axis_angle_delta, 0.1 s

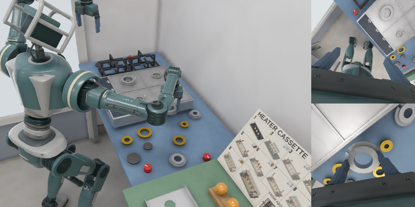R 416 -447 125, 0 0 -100, 54 -84 0, 71. L 352 22 462, 0 0 -100, 0 -100 0, 110. Base. Camera -634 -951 1066, 68 38 -62, 53 -85 6

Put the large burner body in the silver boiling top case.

right position: 2.0 1.2 1.2; rotation: 0.00 0.00 -1.00 15.5; gripper: 6.2
left position: 0.0 0.0 0.0
